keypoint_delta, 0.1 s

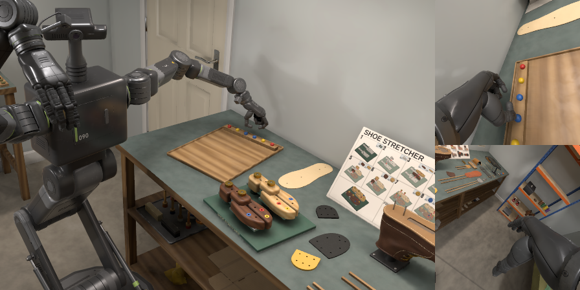R -318 443 932, 0 100 0, 74 0 -68, 96, tips 15 -12 123, 21 106 124, 4 106 125, -13 107 122, -28 104 102. L 229 964 1969, 0 100 0, -99 0 14, 13, tips 18 -27 106, 18 -67 108, 6 -43 75, -10 -40 66, -21 -39 60. Base. Camera 1022, 3 47 88, 100 -6 0

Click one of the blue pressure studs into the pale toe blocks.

R500500500500500500500500500 L500503497504499499495499500t500500500i500500500m500500500r500500500l500500500 B500500500
